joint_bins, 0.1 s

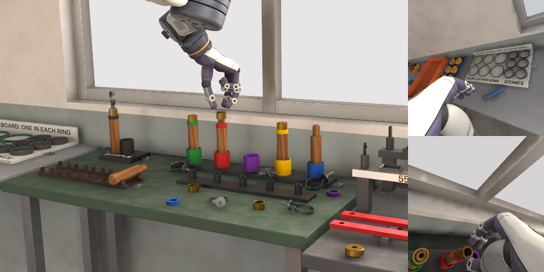R joints 23 65 -29 77 32 -75 82, 502 -646 966, -1 0 -100, 26 -96 0, 18, tips 15 30 124, 24 62 126, 6 63 126, -10 40 66, -21 39 60. L joints 56 4 -45 93 17 -103 46, 609 -4 1147, 0 0 -100, -100 0 0, 96, tips 15 12 123, 21 -106 124, 4 -106 125, -13 -107 122, -28 -104 102. Torso joints 842. Base. Camera -955 -277 1220, 95 -21 -22, -23 -97 -3

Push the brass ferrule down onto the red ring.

127 128 128 129 128 128 129 23 128 129 128 128 127 128 128 127 128 128 128 128 128 128 128 128 128 128 129 128 128 128 255 128 128 128 128 128 128 128 128 128 128 128 128 128 128 128 128 128 128 128
